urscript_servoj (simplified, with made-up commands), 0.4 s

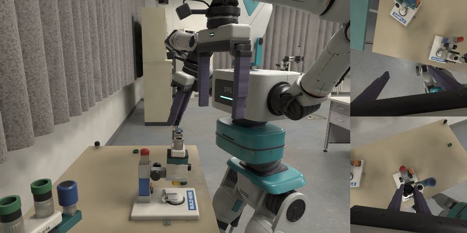R joints 130 -7 -99 83 -63 98 137, 389 46 1080, 23 -27 -93, -80 -61 -2, 30. L joints -17 136 38 89 134 -101 26, 400 331 1178, 0 0 -100, 0 -100 0, 128. Torso joints 322. Base. Camera 694 785 1284, -37 -90 -24, -92 38 0
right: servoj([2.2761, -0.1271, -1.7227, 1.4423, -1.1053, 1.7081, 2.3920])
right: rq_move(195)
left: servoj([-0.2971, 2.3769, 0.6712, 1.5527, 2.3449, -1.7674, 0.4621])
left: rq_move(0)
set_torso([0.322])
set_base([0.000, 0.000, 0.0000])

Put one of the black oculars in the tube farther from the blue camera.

right: servoj([2.2611, -0.1982, -1.7266, 1.4130, -1.1117, 1.6849, 2.4233])
right: rq_move(255)
left: servoj([-0.2970, 2.3761, 0.6714, 1.5527, 2.3453, -1.7670, 0.4619])
set_base([0.000, 0.000, -0.0001])
